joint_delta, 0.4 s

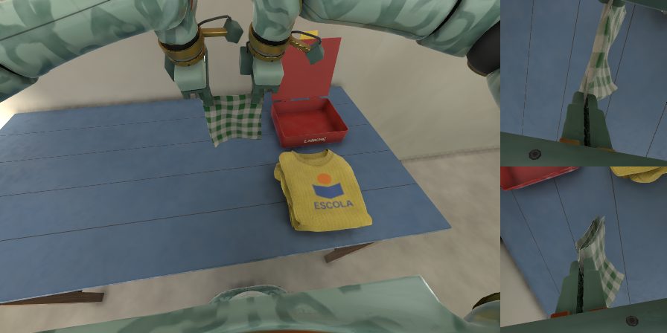R joints 113 26 -91 98 -122 100 131, 541 -67 256, 29 10 -95, -96 0 -29, 3. L joints 105 22 -80 95 117 -110 17, 544 44 256, 30 -11 -95, -95 1 -30, 3. Torso joints 284. Base. Head -7 54. Camera 160 -8 509, 58 -7 -81, -12 -99 0

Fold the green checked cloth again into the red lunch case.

R500500500500500500500497 L500499500499500500499497 B512393498 E500499
